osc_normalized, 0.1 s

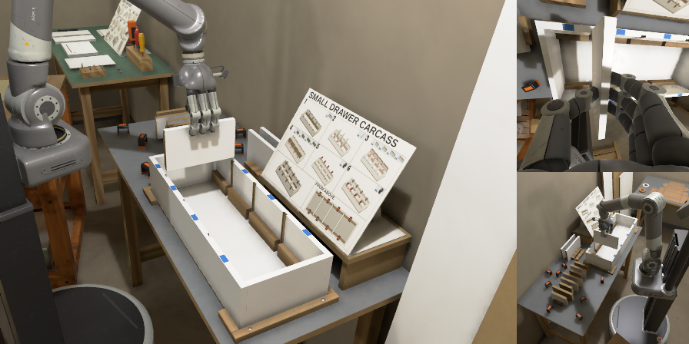R 398 -276 278, -5 -19 -98, -29 -94 20, 10, tips 0 -18 175, 30 15 178, 0 15 178, -30 15 178. Base. Camera -378 -1221 835, 64 58 -50, 69 -72 5

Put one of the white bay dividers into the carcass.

[-0.004, 0.002, -0.027, -0.010, -0.007, -0.005, 1.00, 0.000, 0.000, 0.000, 0.000, 0.000, 0.000, 0.000, 0.000, 0.000, 0.000, 0.000, 0.000, 0.000, 0.000, 0.000]
